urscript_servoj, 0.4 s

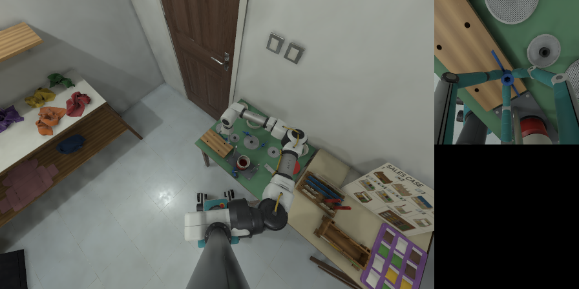R joints 86 39 -92 91 -97 84 -17, 550 -119 89, 1 0 -100, -35 -94 0, 16, tips 0 -13 198, 13 8 199, -13 7 199. Torso joints 317. Base. Camera 90 -12 1079, 39 -3 -92, -9 -100 0
servoj([1.5042, 0.6730, -1.5984, 1.5849, -1.6858, 1.4621, -0.2883])
rq_move(231)
set_thumb([0.000, -0.013, 0.198])
set_index([0.013, 0.008, 0.199])
set_middle([-0.013, 0.007, 0.199])
set_torso([0.317])
set_base([0.000, 0.000, 0.0000])

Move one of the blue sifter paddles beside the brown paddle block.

servoj([1.5033, 0.6664, -1.5994, 1.6142, -1.6811, 1.4686, -0.3142])
rq_move(253)
set_thumb([0.000, 0.002, 0.193])
set_index([-0.008, -0.005, 0.190])
set_middle([0.009, -0.005, 0.189])
set_base([0.000, 0.000, 0.0005])
